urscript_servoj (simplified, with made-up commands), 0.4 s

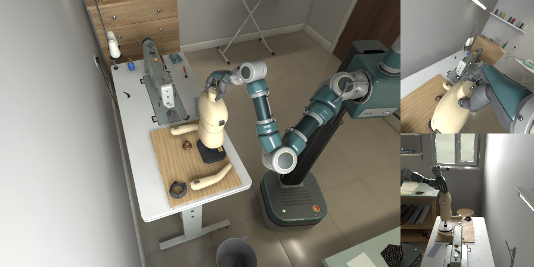R joints 54 41 78 126 -66 -91 0, -33 -616 414, 0 -29 -96, -86 -49 15, 42, tips 15 17 124, 21 72 125, 4 77 126, -13 71 122, -28 71 109. Torso joints 757. Base. Camera 729 -730 1102, -63 5 -78, 7 100 1
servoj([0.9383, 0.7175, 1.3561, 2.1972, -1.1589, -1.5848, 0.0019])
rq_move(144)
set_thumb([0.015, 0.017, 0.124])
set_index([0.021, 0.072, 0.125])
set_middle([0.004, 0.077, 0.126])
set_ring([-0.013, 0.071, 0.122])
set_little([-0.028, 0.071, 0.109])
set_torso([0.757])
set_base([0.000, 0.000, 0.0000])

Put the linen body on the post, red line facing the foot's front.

servoj([0.9366, 0.7127, 1.3675, 2.2072, -1.1535, -1.5791, -0.0064])
rq_move(183)
set_thumb([0.016, 0.041, 0.119])
set_index([0.020, 0.062, 0.123])
set_middle([0.004, 0.067, 0.124])
set_ring([-0.012, 0.068, 0.121])
